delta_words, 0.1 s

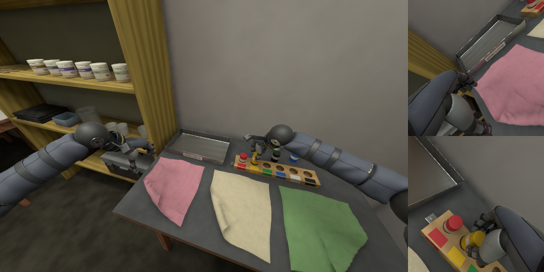R 247 458 475, 0 100 0, 6 0 100, 27, tips 15 25 124, 21 65 125, 3 68 126, -12 61 121, -27 63 109. L -245 410 394, 0 100 1, -45 1 -89, 79, tips 15 1 125, 21 -94 126, 4 -94 125, -12 -95 122, -28 -95 107. Base. Camera 533, 0 58 81, 100 0 0

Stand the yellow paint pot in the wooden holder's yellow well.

R down 12 tipaway 0 close 15t499509498i500495499m500494498r500500500l500500500 L right 0 close 1t500500500i500500500m500500500r500500500l500500500 B500500500
